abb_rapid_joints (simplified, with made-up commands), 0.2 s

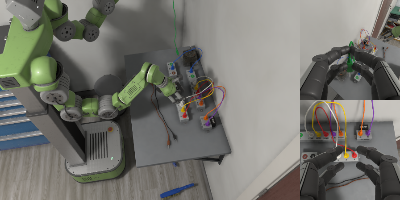R joints -1 6 58 77 49 -134 140, 633 -192 214, 57 0 -82, 0 -100 0, 25, tips 18 -21 147, 18 20 147, -18 20 147, -18 -20 147. L joints 35 53 60 16 120 -134 86, 652 317 471, 52 -74 -42, -82 -57 0, 0, tips 18 4 148, 18 -7 147, -18 -11 145, -18 11 145. Torso joints 682. Base. Camera 440 -899 1246, 3 56 -82, 99 -14 -6
T_ROB_R: MoveAbsJ [-0.6,6.1,57.9,76.5,49.1,-133.7,139.9], v10, fine, tool0;
T_ROB_R: g_MoveTo 24.8;
T_ROB_R: Set_thumb [18.5,-20.5,147.1];
T_ROB_R: Set_index [18.4,20.3,146.6];
T_ROB_R: Set_middle [-18.4,20.2,146.7];
T_ROB_R: Set_ring [-18.4,-20.1,146.7];
T_ROB_L: MoveAbsJ [34.8,52.7,60.1,16.4,119.5,-133.5,85.8], v10, fine, tool0;
T_ROB_L: g_MoveTo 0.0;
T_ROB_L: Set_thumb [18.1,4.2,147.5];
T_ROB_L: Set_index [18.4,-7.1,147.1];
T_ROB_L: Set_middle [-18.4,-11.1,145.1];
T_ROB_L: Set_ring [-18.4,10.9,144.9];
Set_torso [681.8];
Set_base [0.0,0.0,0.0];

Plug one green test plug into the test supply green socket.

T_ROB_R: MoveAbsJ [-0.6,6.0,58.0,76.5,49.2,-133.8,139.9], v10, fine, tool0;
T_ROB_R: g_MoveTo 24.6;
T_ROB_R: Set_thumb [18.4,-20.6,147.1];
T_ROB_R: Set_index [18.4,20.4,146.5];
T_ROB_R: Set_middle [-18.4,19.8,146.6];
T_ROB_R: Set_ring [-18.4,-19.9,146.8];
T_ROB_L: MoveAbsJ [34.8,52.7,60.1,16.4,119.6,-133.5,85.8], v10, fine, tool0;
T_ROB_L: Set_thumb [18.4,-22.1,131.1];
T_ROB_L: Set_index [18.4,28.2,123.7];
T_ROB_L: Set_middle [-18.4,18.9,127.8];
T_ROB_L: Set_ring [-18.4,-18.7,127.7];
Set_base [0.0,0.1,0.0];
